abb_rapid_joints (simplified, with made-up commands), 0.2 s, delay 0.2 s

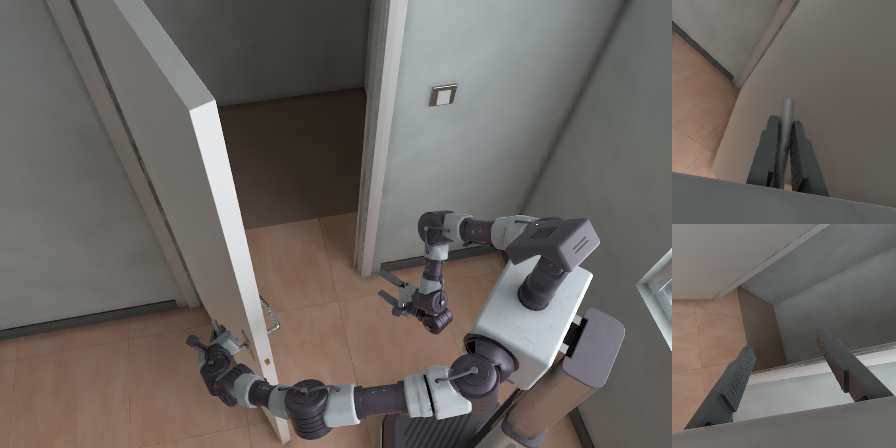R joints 56 8 -141 95 -27 -113 -85, 457 -126 867, 95 -17 -25, 20 -24 95, 81. L joints 76 42 -112 44 -4 38 -69, 741 330 1011, 58 -57 -58, -39 -82 42, 16. Torso joints 863. Camera 123 698 2555, 29 -46 -84, -84 -55 1
T_ROB_R: MoveAbsJ [56.3,8.4,-141.0,94.8,-27.2,-113.4,-84.7], v10, fine, tool0;
T_ROB_R: g_MoveTo 80.8;
T_ROB_L: MoveAbsJ [76.4,42.1,-112.0,43.9,-4.1,38.2,-68.9], v10, fine, tool0;
T_ROB_L: g_MoveTo 15.8;
Set_torso [863.1];

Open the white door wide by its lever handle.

T_ROB_R: MoveAbsJ [56.4,8.4,-141.0,94.8,-27.2,-113.3,-84.7], v10, fine, tool0;
T_ROB_L: MoveAbsJ [76.4,42.5,-111.8,45.0,-4.5,36.3,-68.2], v30, fine, tool0;
T_ROB_L: g_MoveTo 35.7;
